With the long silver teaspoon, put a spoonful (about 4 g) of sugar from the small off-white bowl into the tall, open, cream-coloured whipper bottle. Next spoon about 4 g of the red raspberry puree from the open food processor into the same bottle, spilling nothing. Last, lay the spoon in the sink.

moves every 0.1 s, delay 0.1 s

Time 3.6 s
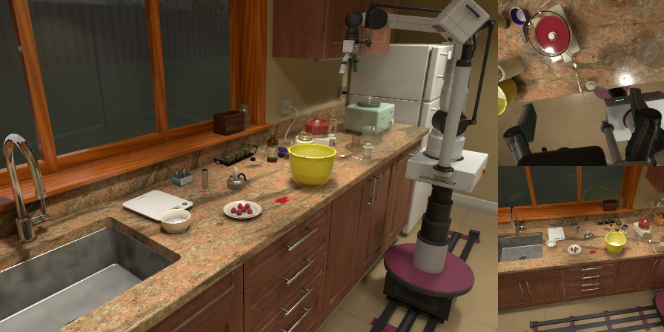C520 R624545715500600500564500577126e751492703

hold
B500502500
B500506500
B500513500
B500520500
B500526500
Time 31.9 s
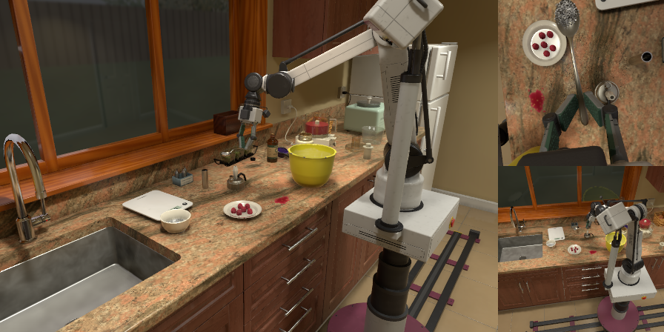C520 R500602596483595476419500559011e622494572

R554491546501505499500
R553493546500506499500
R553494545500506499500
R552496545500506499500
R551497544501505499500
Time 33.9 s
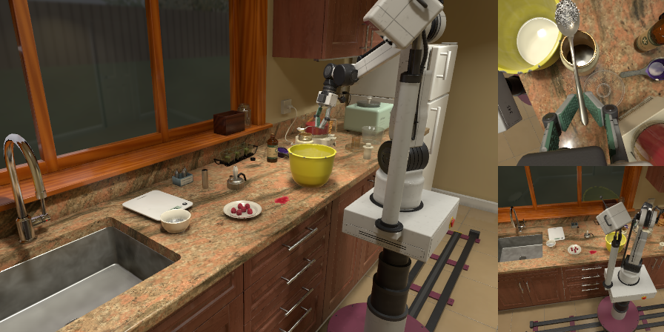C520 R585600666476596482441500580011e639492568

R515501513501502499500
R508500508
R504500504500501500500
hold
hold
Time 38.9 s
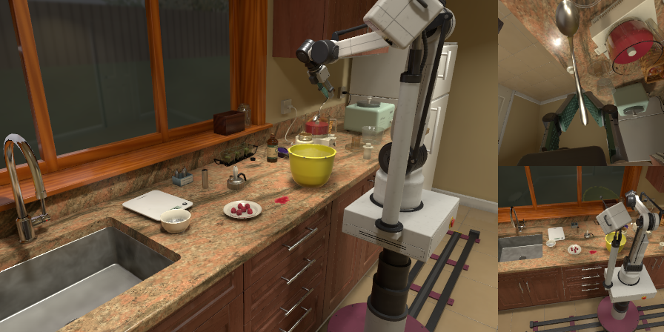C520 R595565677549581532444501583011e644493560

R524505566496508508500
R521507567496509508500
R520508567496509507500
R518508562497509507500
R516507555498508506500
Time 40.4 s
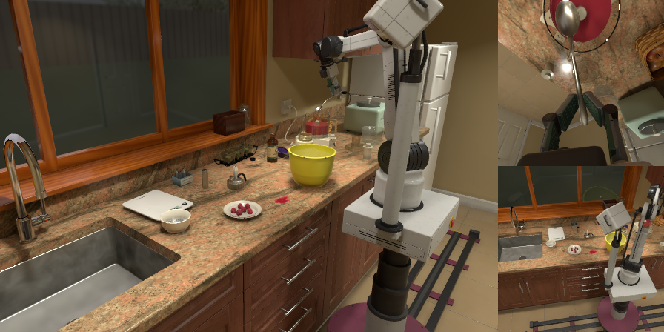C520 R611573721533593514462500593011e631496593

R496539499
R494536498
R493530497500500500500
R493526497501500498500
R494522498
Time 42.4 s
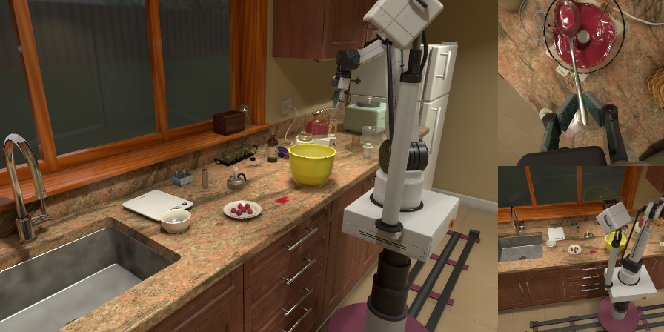C520 R614589723489599496462500593011e636499603

R502515501494500515500
R501509500496500510500
hold
hold
hold
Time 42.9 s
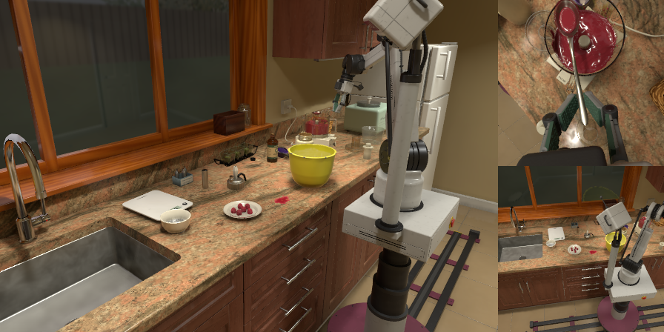C520 R614593723474596490462500593011e638500606

hold
hold
hold
hold
hold
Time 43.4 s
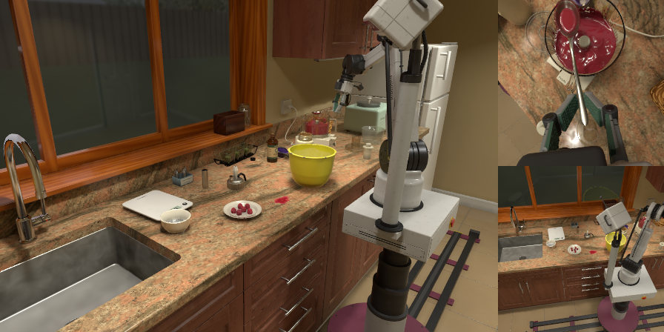C520 R614593723474596490462500593011e638500606

hold
hold
hold
hold
hold
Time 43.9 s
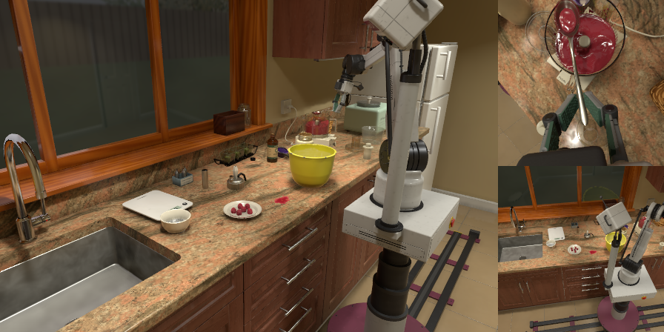C520 R614593723474596490462500593011e638500606

hold
hold
hold
hold
hold
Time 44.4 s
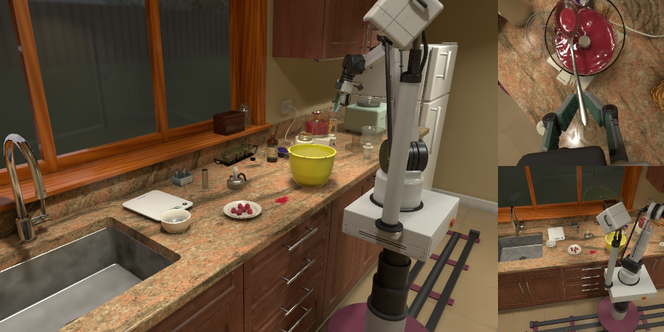C520 R614593723474596490462500593011e638500606

hold
hold
hold
hold
hold
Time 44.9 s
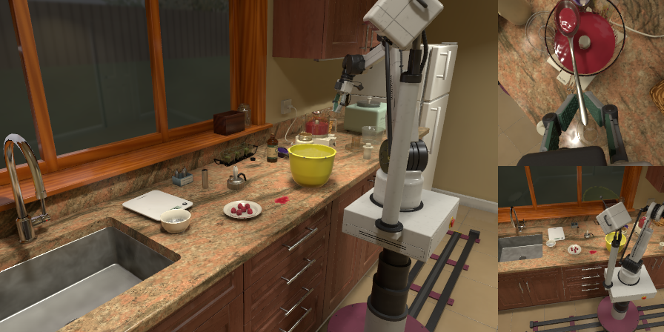C520 R614593723474596490462500593011e638500606

hold
hold
hold
hold
hold
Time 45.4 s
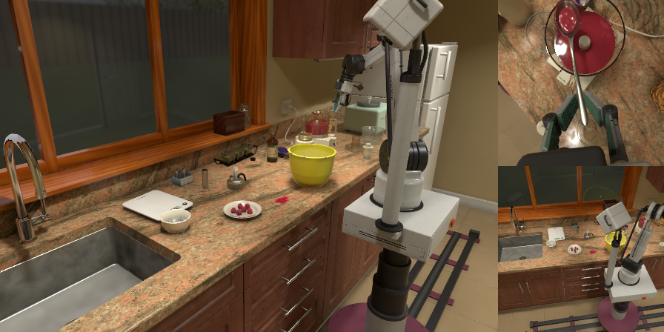C520 R614593723474596490462500593011e638500606

hold
hold
hold
hold
hold
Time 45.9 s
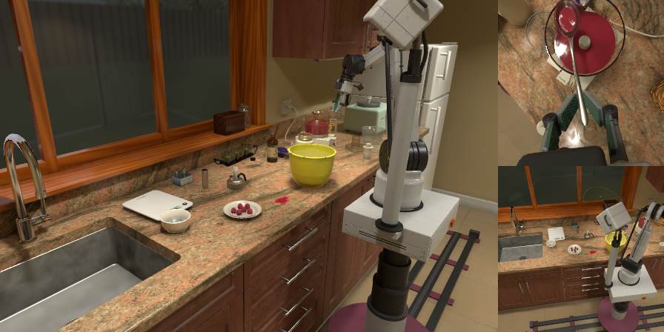C520 R614593723474596490462500593011e638500606

hold
hold
R500500498
R498500496
R496499491500499500500
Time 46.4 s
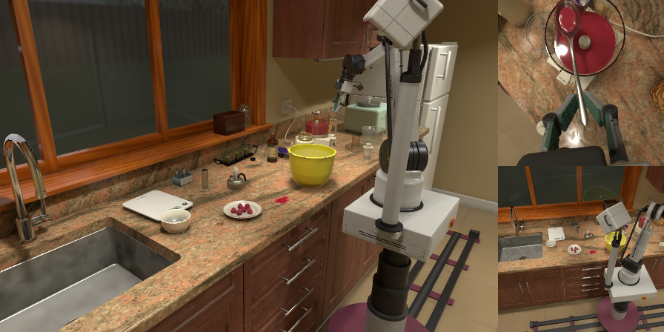C520 R614593722474596490462500593011e638500606

R494499487500498500500
R492499482499497500500
R490499477499497500500
R487499471499496501500
R485499466500496501500
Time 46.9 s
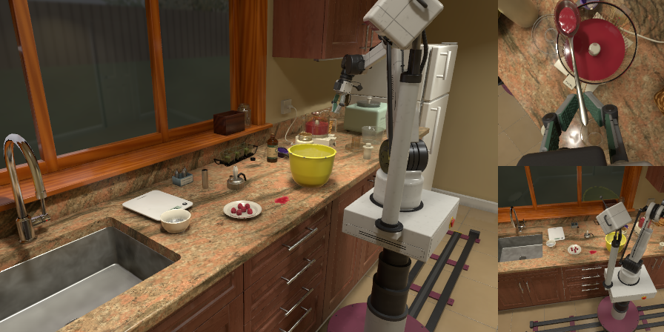C520 R611593716475596489459500591011e637498600

R483500462500495501500
R481502460500495500500
R481503459499495500500
R481505458499495500500
R481507458499495501500
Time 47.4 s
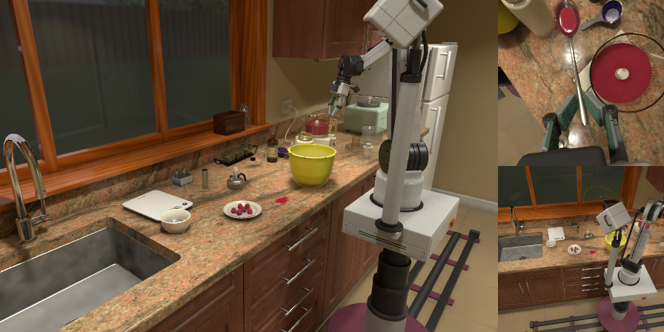C520 R603593700475596487453500588011e637495587

R481508457499494501500
R481508458499494501500
R482509460499495501500
R483508463499496501500
R485508467499496501500
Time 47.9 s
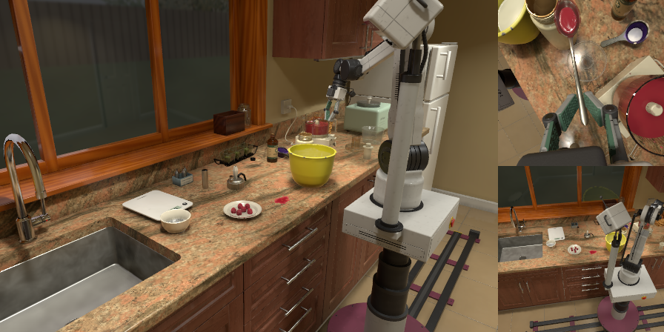C520 R596597684476596485447500585011e637493578

R487507473
R490506478500497500500
R492504484
R495503488500498500500
hold
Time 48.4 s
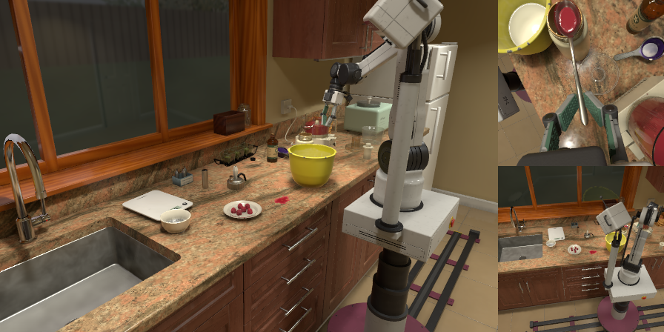C520 R590600672476596483443500582011e639492570

R498501497
hold
hold
hold
hold
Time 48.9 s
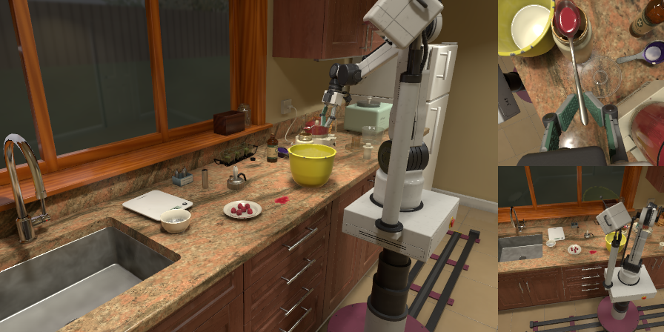C520 R590600671476596483442500582011e639492570

hold
hold
hold
hold
hold
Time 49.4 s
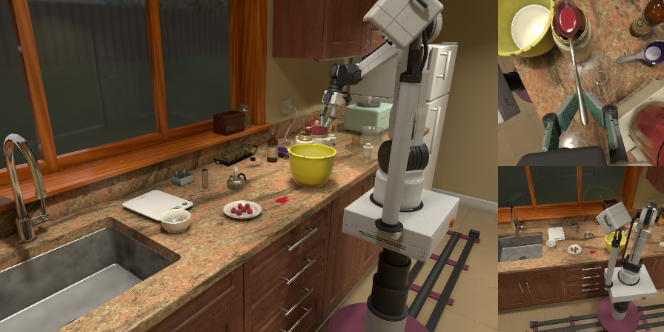C520 R590600671476596483442500582011e639492570

hold
hold
hold
hold
hold
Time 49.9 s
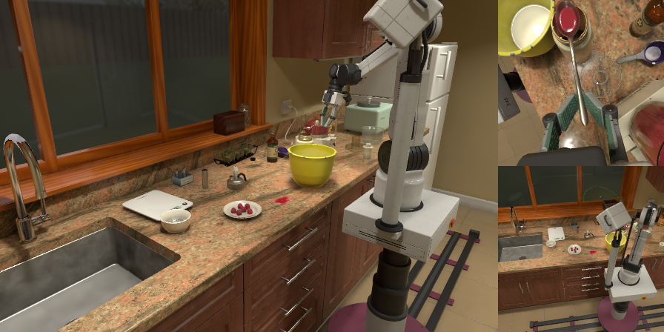C520 R590600671476596483442500582011e639492570

hold
hold
hold
hold
hold
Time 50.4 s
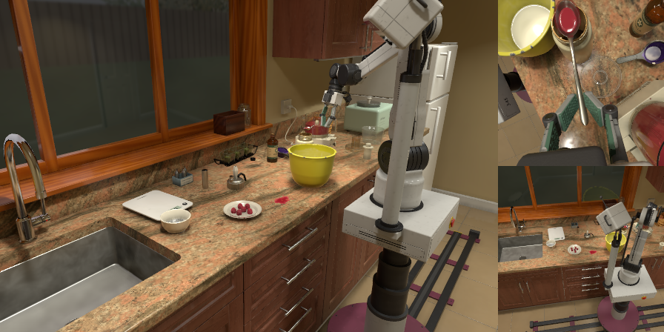C520 R590600671476596483442500582011e639492570

hold
hold
hold
hold
hold
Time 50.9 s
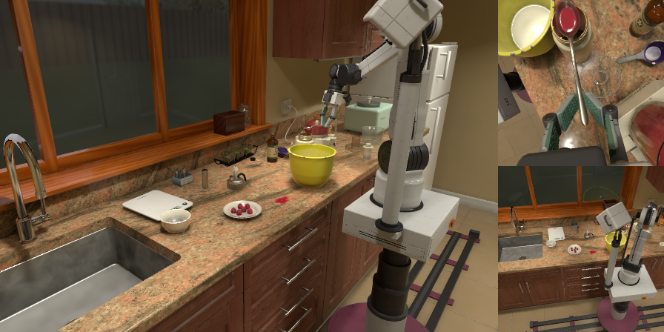C520 R590600671476596483442500582011e639492570

hold
hold
R501501501502500498500
R501501501504500494500
R501495501509500488500
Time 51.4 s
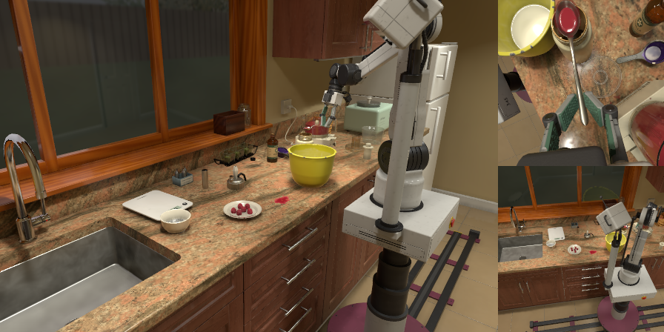C520 R590600671476596483442500582011e639492570

R500487500513500483500
R498479498516500479500
R496475497517500477500
R493474496517500476500
R491475494517500476500
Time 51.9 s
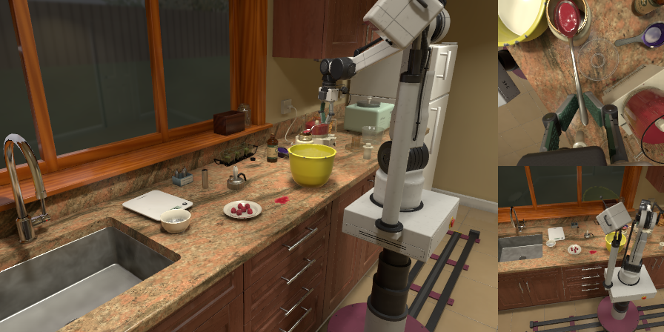C520 R589594670504600503442500582011e643493561

R488476492517500476500
R486477490518500476500
R484478489518500476500
R483480488517500476500
R482482487517500477500
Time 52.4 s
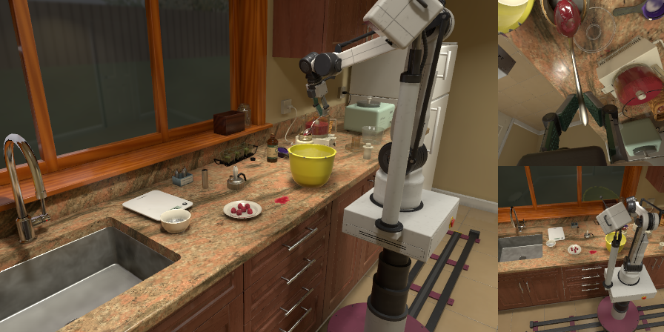C520 R584584667538588527442500582011e644492562

R482485488515500478500
R486489490511500484500
R491494494507500490500
hold
hold
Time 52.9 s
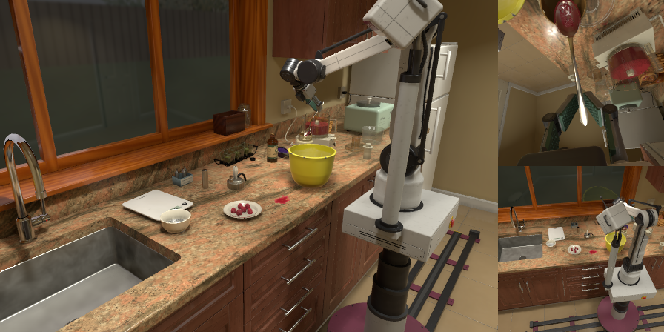C520 R578579663558570541442500582011e638492567

hold
hold
R501500501499500501500
R503500502497500503500
R510501507492500511500
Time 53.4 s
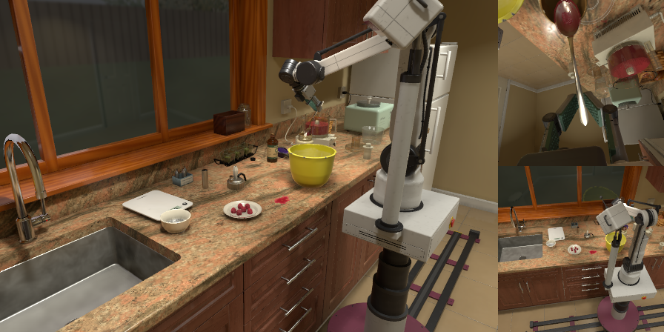C520 R578579663558570541442500582011e638492567

R517503512486500519500
R522506515482500526500
R522509516479500530500
R519513514479500532500
R516516512478500532500
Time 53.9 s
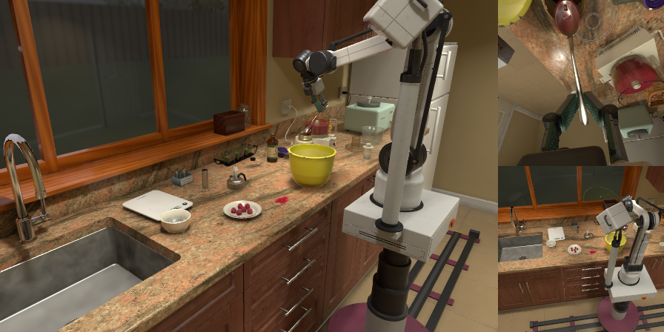C520 R585581668533592522442501582011e645493559

R513518509478500532500
R509519507479500531500
R505518505481500528500
R503516502484500523500
R501510501489500515500
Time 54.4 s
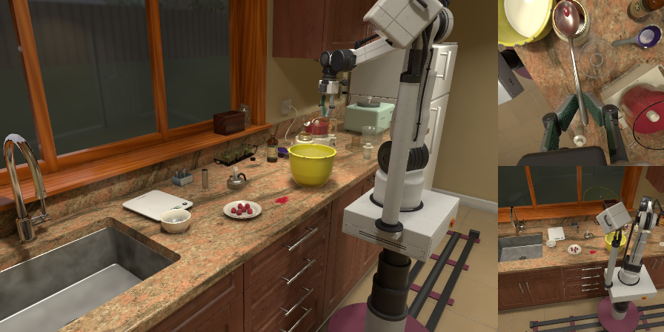C520 R590589671489599493442500582011e641492563

hold
hold
hold
hold
hold
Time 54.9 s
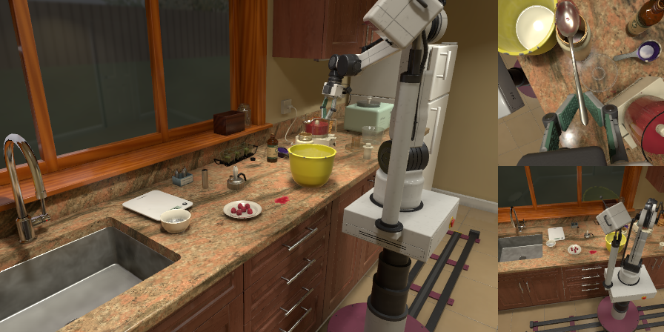C520 R590591671480597485442500582011e640492565

hold
hold
hold
hold
hold
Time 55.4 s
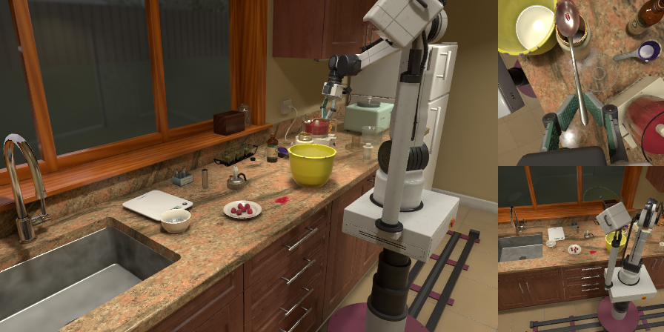C520 R590591671480597486442500582011e640492565

hold
hold
hold
hold
hold
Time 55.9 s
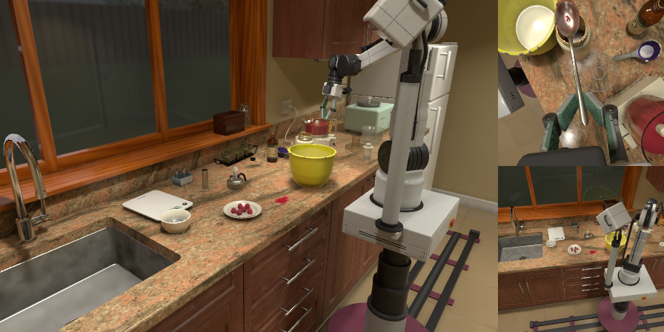C520 R590591671480597486442500582011e640492565

hold
hold
hold
hold
B500504500
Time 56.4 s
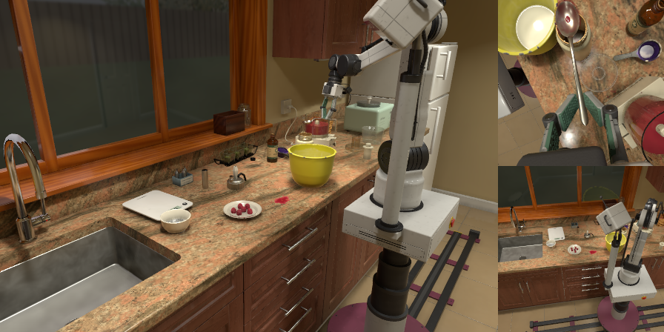C520 R590591671480597486442500582011e640492565

B500511500
R499500499 B500521500
B499530500
B499539501
B500546501
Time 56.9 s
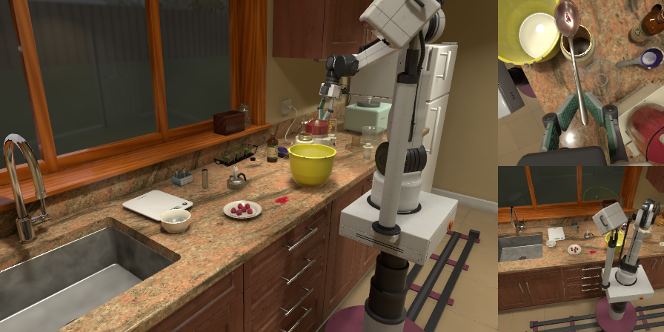C520 R584591663480597485442500582011e632492555

B499552501
B498557500
B499562500
B499565501
B499567501
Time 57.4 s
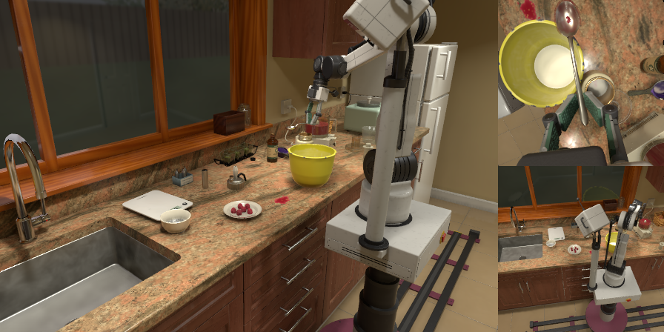C520 R566591642480597485442500581011e616492536

B499568501
B499568501
B499567501
B499564501
B499560500
